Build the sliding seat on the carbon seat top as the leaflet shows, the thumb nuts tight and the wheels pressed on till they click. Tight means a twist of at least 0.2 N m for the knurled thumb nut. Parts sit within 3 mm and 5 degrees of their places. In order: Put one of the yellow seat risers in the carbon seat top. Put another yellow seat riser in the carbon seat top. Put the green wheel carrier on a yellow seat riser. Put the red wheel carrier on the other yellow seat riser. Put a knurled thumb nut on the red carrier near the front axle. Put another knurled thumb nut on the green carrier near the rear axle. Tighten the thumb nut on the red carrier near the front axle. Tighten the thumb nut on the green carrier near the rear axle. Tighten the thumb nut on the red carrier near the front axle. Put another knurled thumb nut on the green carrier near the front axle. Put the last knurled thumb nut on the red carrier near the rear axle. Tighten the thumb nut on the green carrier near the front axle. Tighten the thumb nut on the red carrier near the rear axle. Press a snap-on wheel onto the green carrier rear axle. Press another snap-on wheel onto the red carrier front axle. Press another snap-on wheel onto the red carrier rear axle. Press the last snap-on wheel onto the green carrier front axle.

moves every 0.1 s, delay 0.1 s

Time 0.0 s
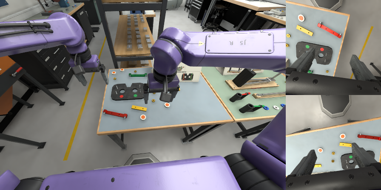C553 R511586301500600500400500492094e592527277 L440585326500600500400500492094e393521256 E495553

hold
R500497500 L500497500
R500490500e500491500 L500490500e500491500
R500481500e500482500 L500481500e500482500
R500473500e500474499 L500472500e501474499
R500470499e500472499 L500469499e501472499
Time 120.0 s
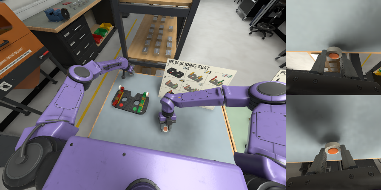C559 R531660276502587450600500505039e597567281 L470660408522587545411500545038e426577314 E509558

R479472519515484534500 L478466459482482479500
R474486524521480541500 L472482445476476472500
R471495527526478544500 L468494437470473469500
R470499529531477544500 L466499434467471469500
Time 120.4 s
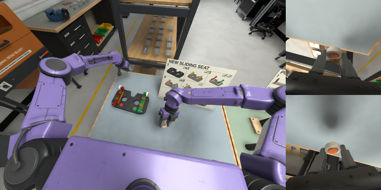C559 R526649282482591462593528522039e606564273 L464648398532588536407523528038e410566310 E509558

R470500530535478542500 L466500433464471470500
R471499530540480540500 L466500433462472473500
R472498530543482537500 L466500432460473475500
R473497529546484534500 L465500432457474477500e460512463
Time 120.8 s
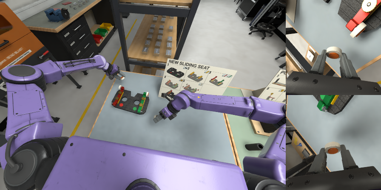C559 R516648291446583485563551559039e616573263 L453648376552583517418555482038e390566299 E509558

R474501528546487529500 L464500432455475479500
R476509526542491524500 L463500433453476482500
R479521520533494518500 L463499433452479485500
R483531514521497511500 L464499434451481487500
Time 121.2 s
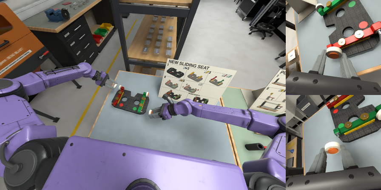C559 R507648301421560511535530589039e619584257 L441648355569572497444551434038e377569287 E509558

R487534508511499506500 L468504439454484489500
R491530504 L475512448460487492500
R495522502 L485522461471491494500
L496531475482495497500
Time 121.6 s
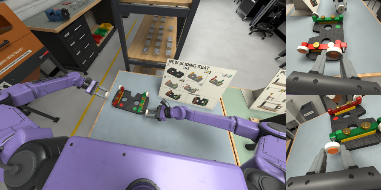C559 R502658304415549519530516594039e615597256 L430649335580556478465514407038e371572278 E509558

L502533486
L505528494497499500500
L504519497
Le502505503
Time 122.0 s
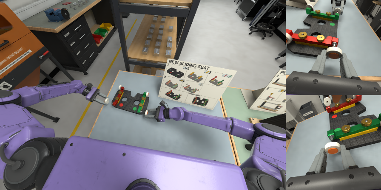C559 R502661305415549519530516594039e614599256 L429659328582550473469500405038e373575281 E509558

hold
hold
hold
hold
